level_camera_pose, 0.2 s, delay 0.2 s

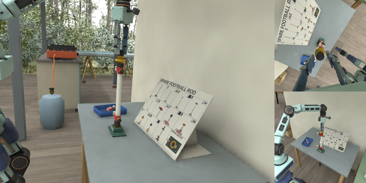R -73 41 978, 0 100 0, -46 0 -89, 49. Base. Camera 453, 2 23 97, 100 -7 0
R482510494500600500454500411049 B500500500

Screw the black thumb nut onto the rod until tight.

R482510494500600500538500407049
